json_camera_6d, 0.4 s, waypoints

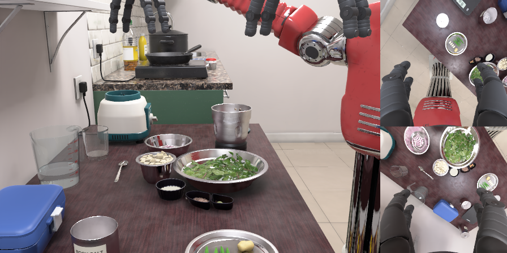R -119 -226 861, 2 96 27, 69 18 -70, 126, tips 18 -74 147, 18 74 147, -18 74 147, -18 -74 147. L 154 -135 514, 2 96 27, -69 -18 70, 126, tips 18 74 147, 18 -74 147, -18 -74 147, -18 74 147. Camera 406, -1 -96 -26
{"right": {"position": [-0.119, -0.226, 0.861], "rotation": [0.719, -0.196, 0.666, 0.694, 0.181, -0.697], "gripper": 0.126, "thumb": [0.018, -0.074, 0.147], "index": [0.018, 0.074, 0.147], "middle": [-0.018, 0.074, 0.147], "ring": [-0.018, -0.074, 0.147]}, "left": {"position": [0.154, -0.135, 0.514], "rotation": [-0.723, 0.194, -0.663, -0.691, -0.182, 0.700], "gripper": 0.126, "thumb": [0.018, 0.074, 0.147], "index": [0.018, -0.074, 0.147], "middle": [-0.018, -0.074, 0.147], "ring": [-0.018, 0.074, 0.147]}}

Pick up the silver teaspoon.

{"right": {"position": [-0.122, -0.200, 0.882], "rotation": [0.485, -0.233, 0.843, 0.874, 0.141, -0.464], "gripper": 0.105, "thumb": [0.018, -0.060, 0.147], "index": [0.018, 0.059, 0.147], "middle": [-0.018, 0.059, 0.147], "ring": [-0.018, -0.059, 0.147]}, "left": {"position": [0.154, -0.135, 0.514], "rotation": [-0.723, 0.194, -0.663, -0.691, -0.182, 0.700], "gripper": 0.126, "thumb": [0.018, 0.074, 0.147], "index": [0.018, -0.074, 0.147], "middle": [-0.018, -0.074, 0.147], "ring": [-0.018, 0.074, 0.147]}}
